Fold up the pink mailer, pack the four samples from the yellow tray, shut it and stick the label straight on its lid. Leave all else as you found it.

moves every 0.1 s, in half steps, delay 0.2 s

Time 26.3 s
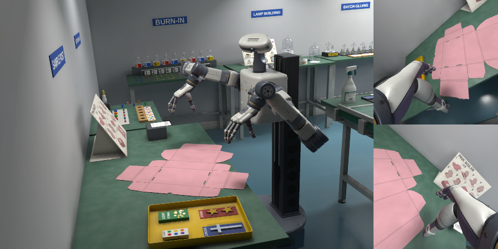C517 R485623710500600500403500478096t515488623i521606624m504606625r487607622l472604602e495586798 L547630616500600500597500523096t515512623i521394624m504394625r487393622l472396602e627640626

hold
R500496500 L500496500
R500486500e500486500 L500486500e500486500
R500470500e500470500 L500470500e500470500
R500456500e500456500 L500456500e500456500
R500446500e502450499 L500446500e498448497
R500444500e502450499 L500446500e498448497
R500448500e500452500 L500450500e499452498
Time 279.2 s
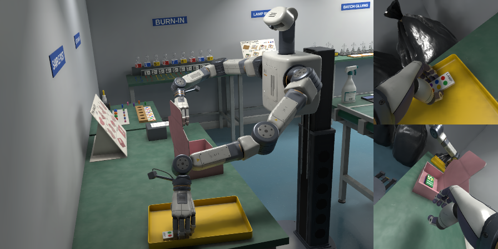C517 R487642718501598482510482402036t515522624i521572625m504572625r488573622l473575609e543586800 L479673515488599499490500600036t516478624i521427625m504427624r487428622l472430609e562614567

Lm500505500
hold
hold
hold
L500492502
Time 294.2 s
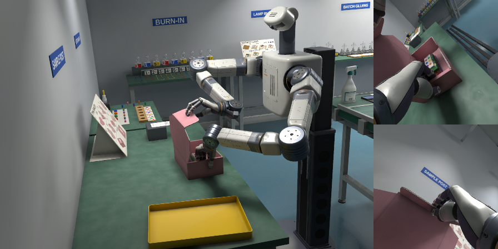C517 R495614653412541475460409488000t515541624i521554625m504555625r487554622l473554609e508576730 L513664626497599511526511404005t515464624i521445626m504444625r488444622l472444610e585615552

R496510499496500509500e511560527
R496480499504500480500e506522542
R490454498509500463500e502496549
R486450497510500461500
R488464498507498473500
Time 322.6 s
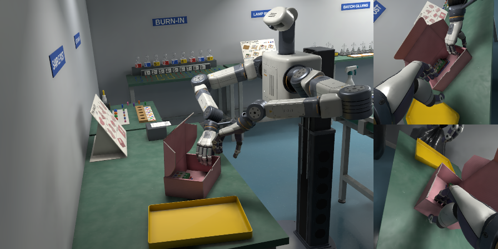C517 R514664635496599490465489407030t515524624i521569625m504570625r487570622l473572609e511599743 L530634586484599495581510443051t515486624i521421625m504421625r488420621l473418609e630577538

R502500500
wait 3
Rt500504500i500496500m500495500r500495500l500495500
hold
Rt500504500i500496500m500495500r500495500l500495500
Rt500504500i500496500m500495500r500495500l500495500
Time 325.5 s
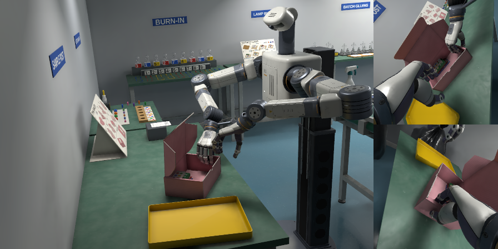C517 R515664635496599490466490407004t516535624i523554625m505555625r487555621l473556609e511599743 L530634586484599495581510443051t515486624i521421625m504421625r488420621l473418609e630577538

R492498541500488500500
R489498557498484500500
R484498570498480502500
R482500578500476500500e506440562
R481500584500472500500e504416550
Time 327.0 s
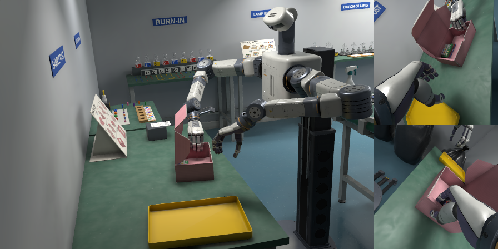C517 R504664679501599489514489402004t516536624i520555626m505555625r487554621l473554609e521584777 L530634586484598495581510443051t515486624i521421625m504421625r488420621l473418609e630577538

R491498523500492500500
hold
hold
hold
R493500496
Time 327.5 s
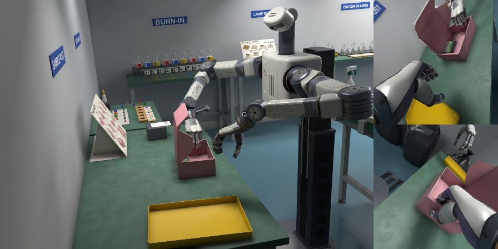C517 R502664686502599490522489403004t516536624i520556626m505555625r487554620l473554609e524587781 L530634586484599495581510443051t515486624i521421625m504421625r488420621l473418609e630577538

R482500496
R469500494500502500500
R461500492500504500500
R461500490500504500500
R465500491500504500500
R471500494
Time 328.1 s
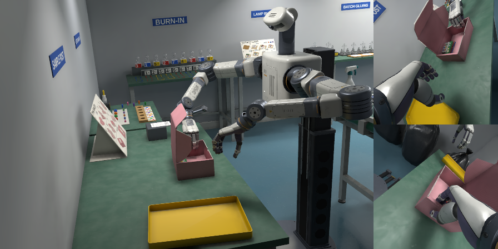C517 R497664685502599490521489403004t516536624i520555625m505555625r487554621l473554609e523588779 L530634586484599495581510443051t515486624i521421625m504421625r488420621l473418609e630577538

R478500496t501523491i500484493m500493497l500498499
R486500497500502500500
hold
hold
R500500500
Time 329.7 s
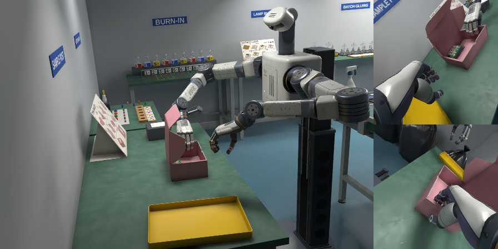C517 R491663683502599490519490402029t515524624i521569625m504568625r487566621l473567609e521589776 L525632590482598506593518467029t515475624i521432625m504432625r488431621l473429609e627579537

R513412517499524494500 L483494513516474501500i500494501m500498500
R507426526498532489500 L485494513516474501500
R502450533498538487500 L485494513514476501500t500502500
R497466536498540487500 L483492513514476501500
R497472536498538487500 L483492513516476501500
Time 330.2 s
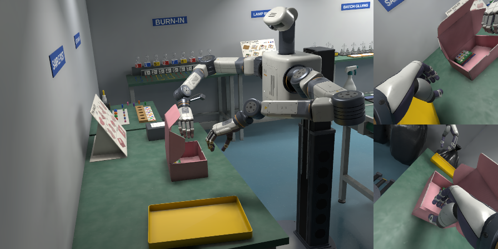C517 R493647686504599489505489401029t515525624i521569626m504569625r487569621l473571609e525578783 L521630593479597515597522490027t515474625i521432625m504432625r488431621l473429609e624581537

R497476536497538485500 L485494513516474501500
R497478536497540485500e534476533 L485494513516474501500
R495478536497540485500 L485494513516474501500e473510501
R493478533498540487500 L485494513516476501500e475512501
R494480531496540487500 L483494513514476501500e471512500
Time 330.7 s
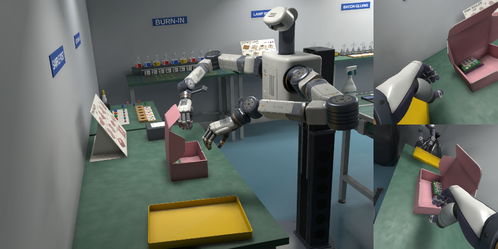C517 R493639695511598484471488405029t515525624i521569626m504569625r487568621l473571609e534574793 L517628597474594522596523513028t515475625i521432625m504432625r488431621l473429609e619585537

R494482527494540489500 L485496513516476501500e471520504
R491482525492540488500 L483492513516474501500
R490482520492538490500 L485494513516474501500
R488482518492540490500 L485494513514476501500
R489484514490540490500 L485496513514476501500
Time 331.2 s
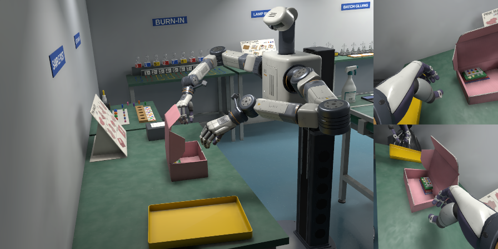C517 R491634702514596476440489421029t515525624i521569626m504569625r487569621l473571609e541569799 L513627600468590529591521536028t515475625i521432625m504432625r488431621l473429609e612589537

R487484514488540489500 L485494515516476501500
R488484510487540491500 L485494515516474501500
R486486509487540491500 L485494513516474501500
R489486506487538491500 L485494513516476501500
R487486505487540491500 L483496513516476501500
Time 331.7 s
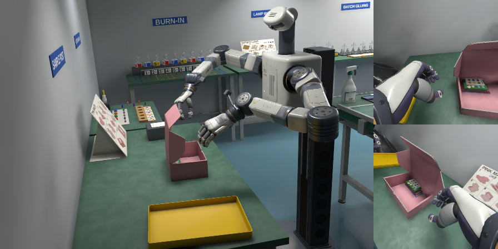C517 R488630705512592463417489446029t515525624i521569626m504569625r487569621l473571609e547569803 L509625604460586533581516557028t515475625i521432625m504432625r488431621l473429609e604594539

R487486504487540493500 L483496515514476501500
R485488503485540493500 L482496517514474501500
R485488501485540493500 L480498516514474501500
R485490501485540493500 L478502516516476501500e455522522
R486488499487540493500 L470512516514478501500e454526523
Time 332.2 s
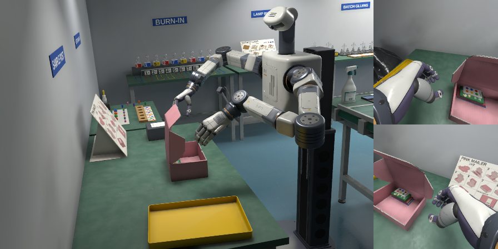C517 R485627705503587451403490476029t515525624i521569626m504569625r487569621l473571609e549571805 L505624607452581535567508574028t515475625i521432625m504432625r488431621l473429609e594601543

R484490499485540495500 L458528518510484500500e453530529
R484492497485538495500 L460532516506490499500e462528527
R482494496485540493500 L476522509
R478504485487536493500
R475522471489530494500e448502463
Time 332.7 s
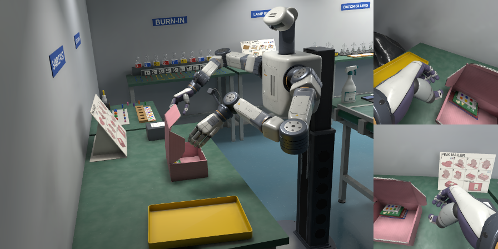C517 R481624705489581442401494510029t515525624i521569626m504569625r487569621l473571609e548573804 L497628611447577535554500584028t515475625i521432625m504432625r488431621l473429609e583608549

R476528469493520496500
R484520480
R495506495498504500500
hold
hold
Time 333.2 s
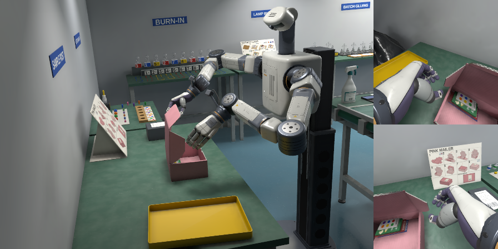C517 R475627700480577439405500531029t515525624i521569626m504569625r487569621l473571609e539574797 L496628611446577535554500584028t515475625i521432625m504432625r488431621l473429609e582608550

L500500500
hold
R498502500
L498500500
hold
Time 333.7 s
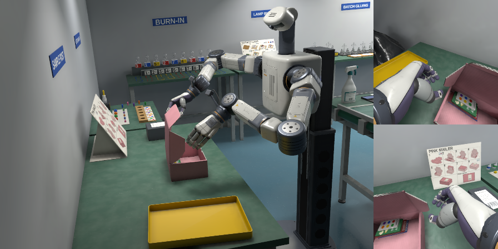C517 R475627700480576439405500532029t515525624i521569626m504569625r487569621l473571609e539574797 L496628612446577535554500584028t515475625i521432625m504432625r488431621l473429609e582608550

hold
hold
R487510475500504500500 L473508511500494500500
R475520450500508500500 L447516520500488500500
R468526436 L432524523
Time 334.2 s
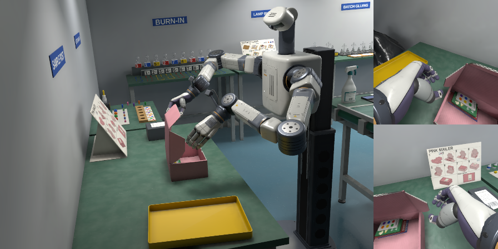C517 R475628700479576439405500532029t515525624i521569626m504569625r487569621l473571609e539574797 L496628611446577534554500584028t515475625i521432625m504432625r488431621l473429609e582608550

R468524447 L440522516
R482512468 L465512511
hold
hold
hold
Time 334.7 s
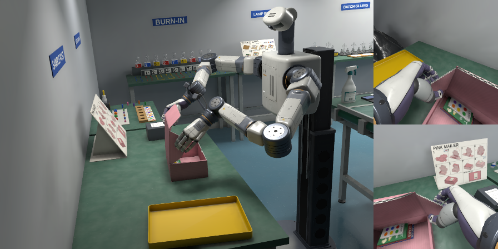C517 R469632689478576439406500535029t515525624i521569626m504569625r487569621l473571609e527577786 L483633616445577532550500587028t515475625i521432625m504432625r488431621l473429609e572613558

hold
R498500498t500505500i500494500m500496500r500496501l500495500 Lt500488500i500511500m500511501r500511500l500512500
L498500500
Rt500505500i500494499m500496500r500495500l500495500 Lt500497499i500502499m500500499r500506500l500506500
R500500500t500504500i500494499m500496500r500494500l500495500 Lt501492498i500504499m500502499r500503500l500503500
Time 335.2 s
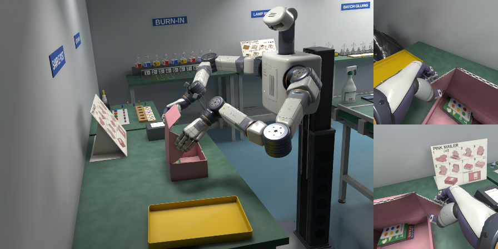C517 R469632689478576439406500535024t515528624i521565626m504566625r487567622l473568609e527577786 L483632616445577532549500587017t515469625i521437626m504437626r487437622l472435610e572613558

Rt500504500i500495500m500496500r500494500l500495500 Lt500498500i500502500m500503500
Rt500504500m500496500r500495500l500495500 Lt501492498i500506499m500506499
Rt500504500i500496500m500495500r500494500l500495500 Lt501490497i499506498m500505499
R502500498500502500500t500504500i500495500m500495500r500494500l500495500e497494495 L502500500t500502500i500499500m500499500
R509504496502512500500t500504500i500495500m500495500r500494500l500495500e487496483 L503502505500498500500t499500500i500501500m500499500r500505500l500505500
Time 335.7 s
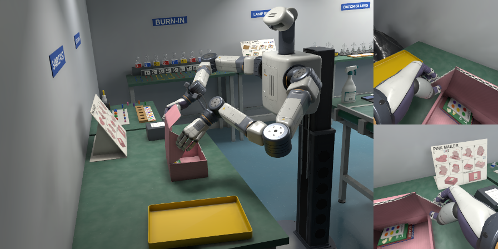C517 R469632689477576439406500535010t515534624i521558626m504560625r487558622l473560609e527577786 L483632616445577532549500587002t516461623i521444625m504443625r487442622l472441610e572613558

R518506493502522500500t500504500i500494500m500495500l500495500 L506506509500496500500t500495499i500504499m500501500
R525510489500530500500t500504500i500499500m500495500 L511510515t501489496i500506498m500503499
R527510489500532500500t500501500i499497499m499500500r500496500l500495500 L513512515
R529512487500530500500t500506497i499494497m500500499 L513512515t501493497r500501500e497504504
R527512487500526500500t501513495i499493497m500499499 L511512516t500495499i499505499e495502505
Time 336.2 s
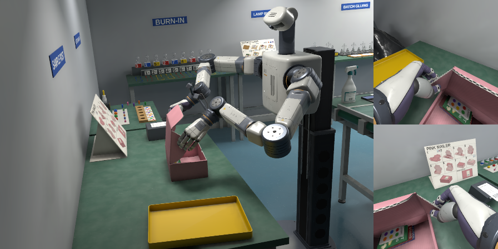C517 R472633688468576444413500549001t515538625i521553626m504553626r487551622l473553609e524577782 L485633617444577530548500588000t515459623i521444625m504444624r487447622l472446610e571614559

R524512484500522500500t501517494i499493497m500498499 L509510516m500501500
R520510484500518498500m500498499 L507508518
R513508486500510498500 Lt500496498i500504498
R508506491t501514495i500492496 L501506506t499498499i500503499m500499500
Lt499500499
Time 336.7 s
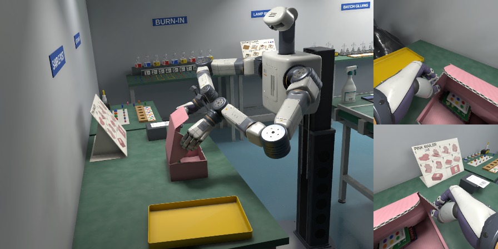C517 R477635685458576451424500565000t515538624i520553626m504552624r487548622l473550609e518581772 L487635621443577530547500588001t516460624i521442626m504445624r487448622l473446610e571615560

Lt499500500
Lt499498499
Lt499496499i500504499
R504504493500500498500t500509497i500495499e499514496 L500502502t499494498i500505498
R511504486500506498500t500502499i500499500m500499500e493524484 L501502506500502500500t499494498m500501500
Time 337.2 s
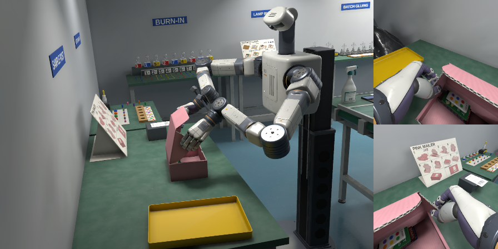C517 R477635685457576452425500566000t516538624i521553626m504552624r487548622l473550609e518581771 L488635621444577530548500588004t516462624i521442625m504444624r487448622l473446610e570615560

R519504477500510500500t500498500i500501500m500502500r500502500l500502500e486528467 L500502510
R520504471500510502500t500497500i499502500m500503500r500504500l500504500e485528464 L500502512502500502500t499494498i500506498
R514506470499506504500t500497500e487528463 L500502512501500506500i500507498
R511508476498504508500i500501500m500501500r500502500l500502500e492532470 L502504513500500510500t498494498
R512512480498502512500e495534474 L506508511497500514500
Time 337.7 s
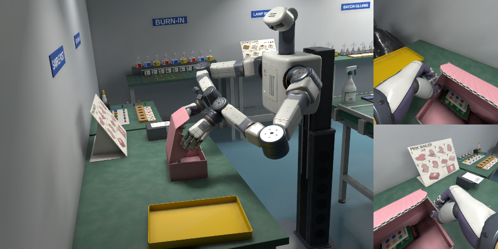C517 R480635682453576455430499571006t516535625i521557627m504554624r487551622l473552609e516586767 L488635622443576530547501588003t516460623i521441625m504445624r487448622l473446610e570616561

R513516486497500516500e502542482 L510512510498502518500
R516520489496498520500t497502499e505544487 L514518511498502520500
R522528494495498524500t496503499i501498499e511558494 L518524510498504522500t497496499
R524532495497496526500i501498498e517568497 L523530509497504524500
R523538498497496526500t496504499e522572500 L523534507499504526500
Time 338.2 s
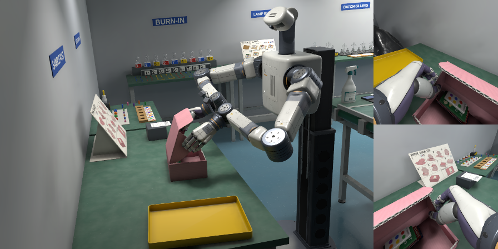C517 R483637680442568455433491574010t518533625i520560628m504555624r487552622l473554609e515594762 L490638623433569527545509589003t517460623i521439626m504445624r487448622l473446610e572619561

R520538500497496526500i500496497e526568503 L522536504499502526500t497497499i500508498
R518536504495498524500i500494498e527562506 L520536502497502524500
R515534505496496520500t497502500i500493498m500502501r500502500l500501500e529554510 L518534502496504520500t497498499m500499500
R509528506t500504499i500491497m500501500r501499500l500499500e524540513 L513528498498506512500t497499499i500507498
R503520505501494504500t502508498i499490497m500499500l500499500e518522514 L507518497499506504500
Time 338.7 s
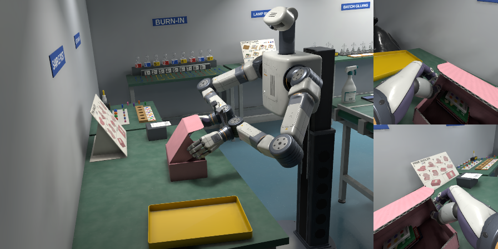C517 R488644680430554453435480574009t514535624i521562627m504555624r487552622l473554609e520609762 L495644624420554526543520588004t515461624i521439626m504445624r487448622l473446610e580625561

Rt503509497i499490497e510510510 Lt499497499
Ri499490497 Lt500493498i500509498m500501500
Lt500491497i500510497
hold
Rt500505499i499491498 Lt499493498i499509497
Rt500502500i500496499 Lt499491498i499510497m500501500
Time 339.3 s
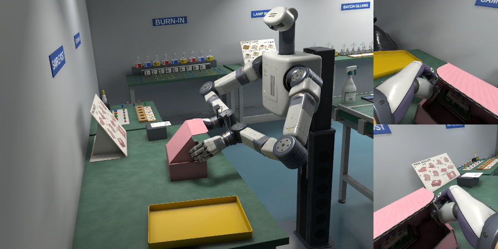C517 R489647681429551452435477572004t516539623i521561626m504554624r488551622l473553609e524615764 L496647623419552527544522587004t515461623i522440626m504445624r487448622l473446610e584626559

Rt500499500i500501500e507508504
Rt500498500i500503500m500503500r500503500l500503500 Lt499491497
Rt500496500i500504500m500505500r500505500l500505500
Rt499485501i500511499m500514501r500516500l499518500
Rt499475501i500523498m500525501r500526500l499524501
R500500502t499480501i500517499l499518501
Rt500488500i500508499l500515499
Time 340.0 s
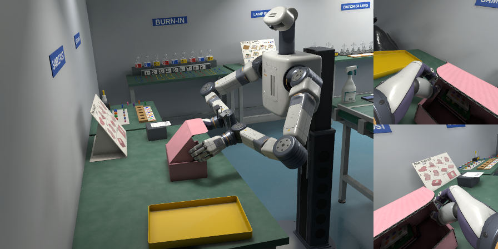C517 R489647681429551451434478572017t516532624i521567626m504561625r488558622l473560609e525616765 L496647623419552527544523587003t515461624i522439626m504446624r487448622l473446610e584626559

Rr500507499l501508499
Ri500499500
Rt500499500m500501500
Ri500499500
hold
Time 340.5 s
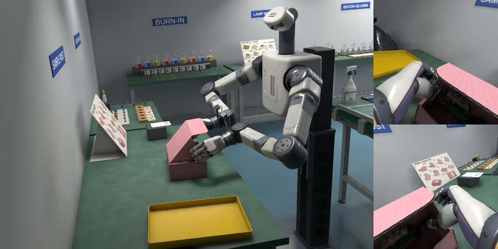C517 R489647681430552451434478572055t515512624i521583625m504582625r488582621l473585609e525616765 L496647623419552527544522587003t515461624i522439626m504446624r487448622l473446610e584626559

R502500502e509512506
R503500505e515518509 Lt500492497
R507502507e516518509
R511500506e515516507
R520498504e515518505
R528498504e520526504
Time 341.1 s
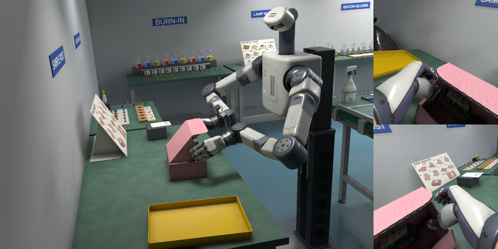C517 R490647682430552451434478572056t515511624i521582625m504582625r488583621l473585609e527618767 L496647623419552527544522587003t515460623i522439626m504446624r487448622l473446610e584626559

R532498504e525532505
R533498507e531536508
R533498511e535534511
R529496520e538528522
R520496531e540518535
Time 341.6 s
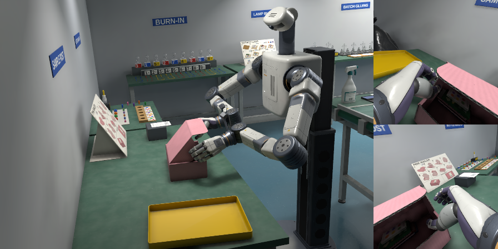C517 R496647683430552451434478572056t515511624i521582625m504582625r488583621l473585609e532625768 L496647623419552527544522587003t516460623i522440626m504446624r487448622l473446610e584626559

R509492545e547508550 Lt499493498i499512496
R499488557e553498564
R493480547507494495500e545488562
R489470524516482489500e519470549
R489464504523474486500
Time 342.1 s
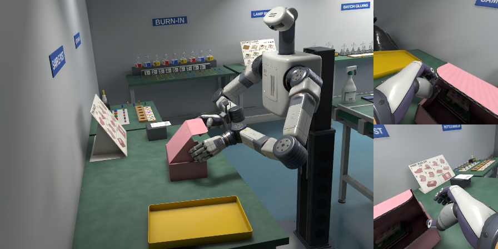C517 R500645693430552451434478572056t515511624i521582625m504582625r488583621l473585609e545628781 L496647623419552527544522587003t515461624i521440626m504446624r487448622l473446610e584626559

R489462496526472485500
R489464496526472483500
R489462496524472482500
R488462498524472482500
R490462498526472483500
